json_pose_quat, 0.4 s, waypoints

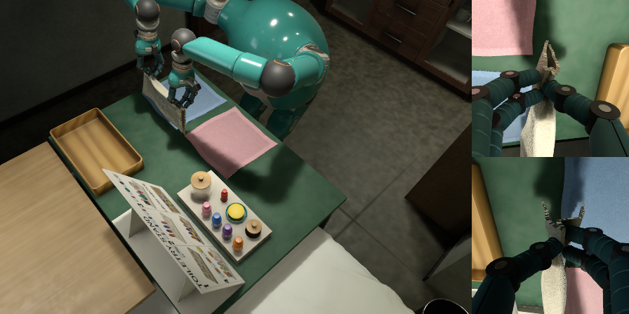R 468 -176 191, 15 -1 -99, -99 3 -15, 0, tips 0 4 142, 12 21 146, -12 20 146. L 480 16 191, 16 0 -99, 99 -3 16, 0, tips 0 1 143, 12 -18 145, -12 -14 146. Base. Camera 942 719 1057, -43 -40 -81, -73 68 5
{"right": {"position": [0.468, -0.176, 0.191], "rotation": [0.053, -0.693, 0.717, -0.056], "gripper": 0.000, "thumb": [0.000, 0.004, 0.142], "index": [0.012, 0.021, 0.146], "middle": [-0.012, 0.020, 0.146]}, "left": {"position": [0.480, 0.016, 0.191], "rotation": [0.057, 0.715, 0.694, 0.055], "gripper": 0.000, "thumb": [0.000, 0.001, 0.143], "index": [0.012, -0.018, 0.145], "middle": [-0.012, -0.014, 0.146]}, "base": [0.000, 0.000, 0.000]}

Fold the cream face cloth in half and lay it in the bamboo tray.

{"right": {"position": [0.536, -0.214, 0.195], "rotation": [0.095, -0.694, 0.707, -0.097], "thumb": [0.000, 0.019, 0.133], "index": [0.012, 0.008, 0.141], "middle": [-0.012, 0.005, 0.141]}, "left": {"position": [0.548, -0.019, 0.196], "rotation": [0.101, 0.707, 0.693, 0.098], "thumb": [0.000, -0.015, 0.133], "index": [0.012, -0.009, 0.141], "middle": [-0.012, 0.003, 0.139]}}
